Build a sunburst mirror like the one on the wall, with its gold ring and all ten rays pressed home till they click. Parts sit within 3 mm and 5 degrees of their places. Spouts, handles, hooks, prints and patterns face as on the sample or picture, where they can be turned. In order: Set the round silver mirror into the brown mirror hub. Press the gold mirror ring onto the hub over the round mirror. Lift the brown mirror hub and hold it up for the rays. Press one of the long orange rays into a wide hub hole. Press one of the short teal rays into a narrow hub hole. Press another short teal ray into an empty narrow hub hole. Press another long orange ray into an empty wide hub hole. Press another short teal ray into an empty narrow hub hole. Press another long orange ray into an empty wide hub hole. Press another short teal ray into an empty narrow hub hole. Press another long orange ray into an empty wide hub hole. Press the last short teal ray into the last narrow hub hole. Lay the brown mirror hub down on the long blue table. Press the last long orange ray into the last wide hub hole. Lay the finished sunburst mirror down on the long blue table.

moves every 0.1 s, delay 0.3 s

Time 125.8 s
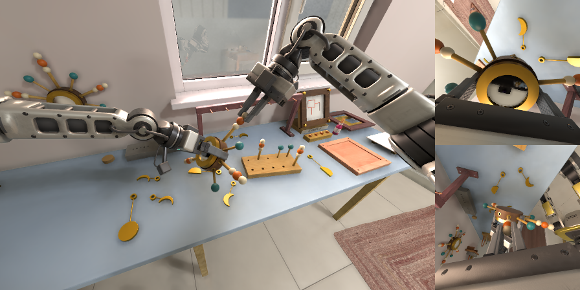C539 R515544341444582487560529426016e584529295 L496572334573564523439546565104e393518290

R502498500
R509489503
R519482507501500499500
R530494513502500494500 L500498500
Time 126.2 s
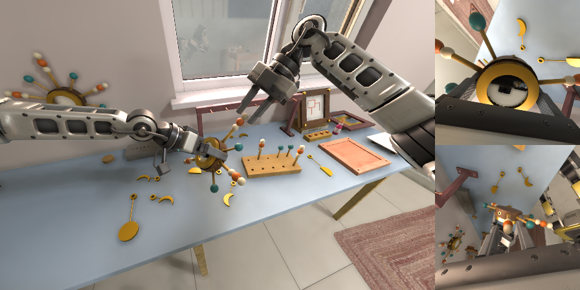C539 R516544341444582486560529426036e584529295 L495573334573564523439546565104e393518290

R535513519503500490500 L500498500501501500500
R535529521504500487500 L500499500506506502500
R534536521505500486500 L500499500513511504500
R533539520505500485500 L500499500521518506500
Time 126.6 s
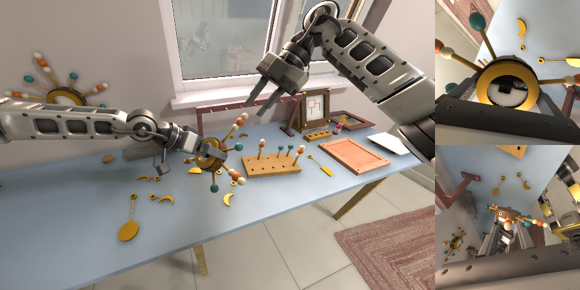C539 R524540345447584487561528426036e585525295 L495573334573564523439546565104e393518290

R532540520505500485500 L500499500526523508500
R532540520505500486500 L499499500524521507500
R532539520505500486500 L499498500518515505500
R532538520505500485500 L500499499509508503500
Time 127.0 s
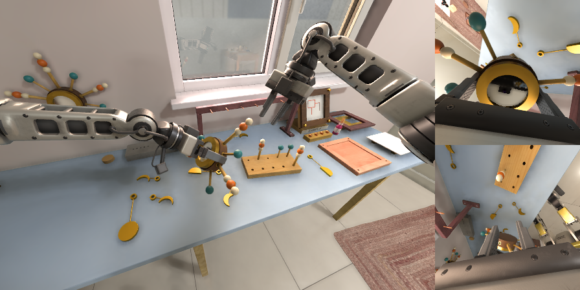C539 R538554354464593493566520427036e585526294 L496572334573564523449529581104e393520290

R532538520505500485500 L500499499503503501500
R532538521505500486500 L500499500
R530538520505500487500
R524539515504500489500
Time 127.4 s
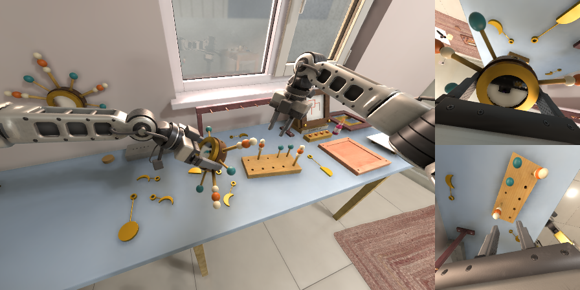C539 R552571362485599500569510429036e584529295 L495572334573564523469501595104e392521290

R516538510502500493500
R507532505501500496500
R501523502
R500513500
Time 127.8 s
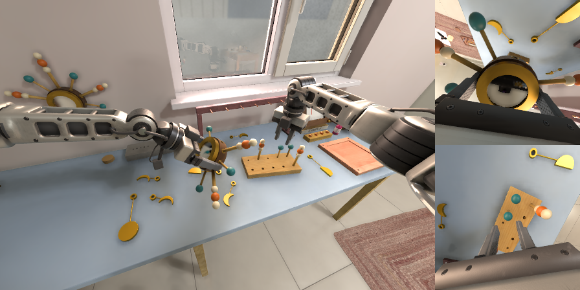C539 R565588370504600506571501429036e579533297 L495572334573564523469501595104e392521290

hold
hold
hold
R499499500500500501464
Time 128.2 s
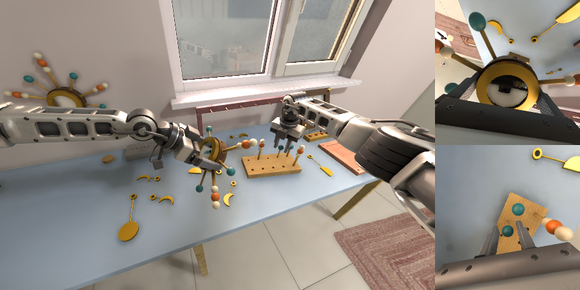C539 R567598372508599507571499429036e576538297 L495572334573564523469501595104e392521290

hold
hold
hold
R500494500
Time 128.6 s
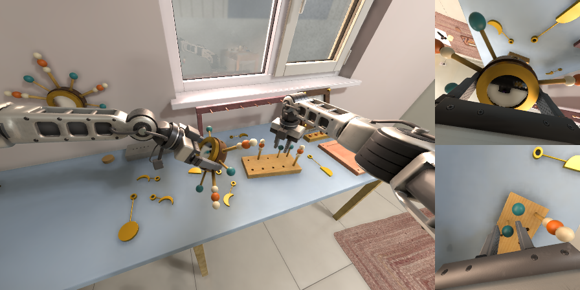C539 R566598372507600507571500429022e576538297 L495572334573564523469501595104e392521290

R500483500
R499470498
R495459496500501502500
R487457491498501506500
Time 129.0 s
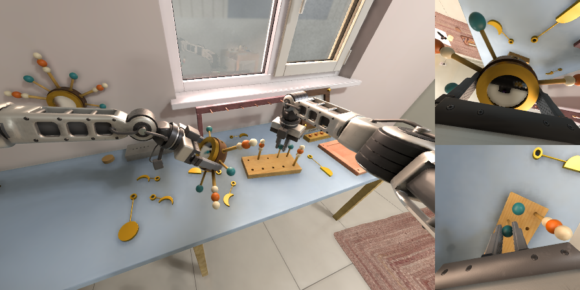C539 R566596372507600507571500429020e576538297 L495573334573564523469501595104e392521290

R475461484496500511500
R466465479495499514500
R463466476494499516500
R462467476494500517500
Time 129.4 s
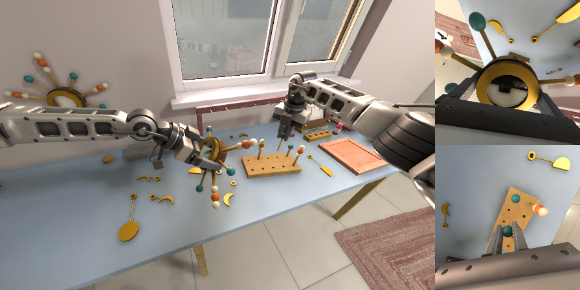C539 R562580369501600505570503429020e580531297 L495572334573564523469501595104e392521290

R462468476494500517500
R462469475494500517500
R461469475494500517500
R460470475494500517500
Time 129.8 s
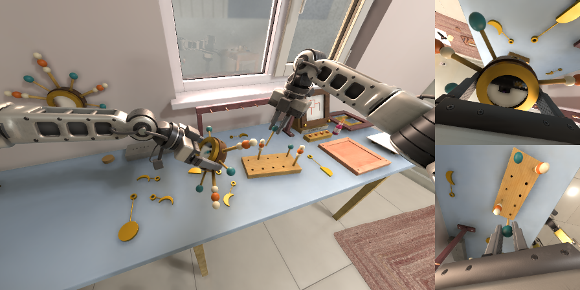C539 R546565359478597498569514428020e584528295 L495572334573564523469501595104e392521290

R460470476494500517500
R464475479495500514500
R470482485497499508500
R480490491499499504500
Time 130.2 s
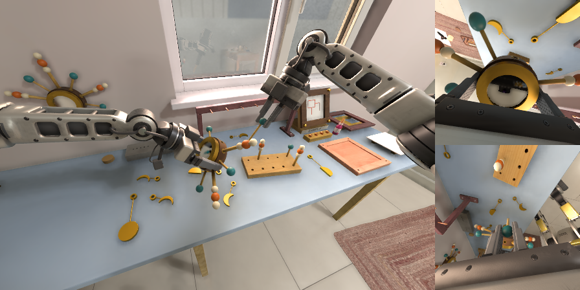C539 R530552348455588489564524427020e586528294 L495573334573564523469501595104e392521290

R491496496
hold
hold
hold
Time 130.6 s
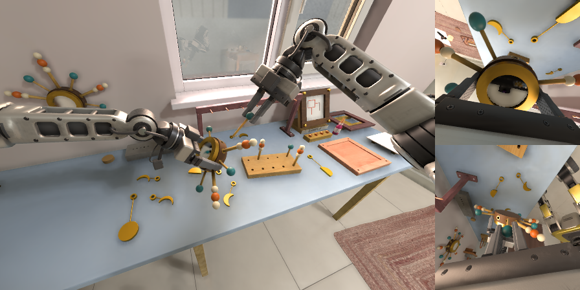C539 R519545342445582486562528426020e585529295 L495572334573564523469501595104e392521290

hold
R495498499500501502500
R489498497499501503500
R488501496
R490504497
R492507498
